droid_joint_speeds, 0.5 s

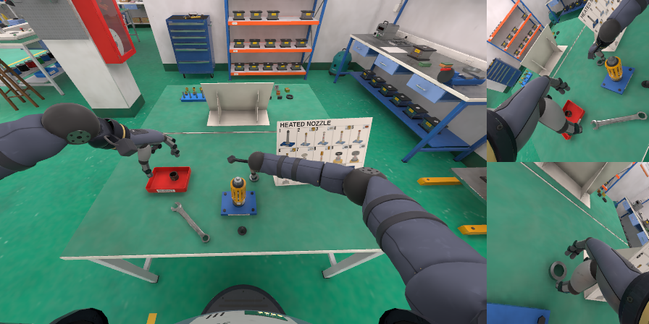R joints 65 16 -93 71 31 -64 83, 635 -53 48, 0 0 -100, 99 -17 0, 60, tips 15 10 125, 24 86 126, 6 85 125, -10 40 66, -21 39 59. L joints 87 74 -81 127 78 -62 26, 466 239 309, 0 0 -100, -87 49 0, 80, tips 15 1 125, 24 -94 126, 6 -94 125, -10 -41 67, -21 -39 60. Torso joints 775. Base. Head 0 48. Camera 129 0 685, 67 0 -74, 0 -100 0

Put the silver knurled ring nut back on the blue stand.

[-0.08, -0.04, -0.01, -0.12, -0.06, 0.09, 0.01, 0.36, -0.001, -0.019, 0.000, 0.000, 0.005, 0.000, 0.000, 0.008, 0.000, 0.000, 0.000, 0.004, 0.000, 0.000, 0.004, 0.00, 0.00, 0.00, 0.00, 0.00, 0.00, 0.00, 0.16, 0.000, 0.000, 0.000, 0.000, 0.000, 0.000, 0.000, 0.000, 0.000, 0.000, 0.000, 0.000, 0.000, 0.000, 0.000, 0.000, 0.000, 0.000, 0.000, 0.00, 0.00]
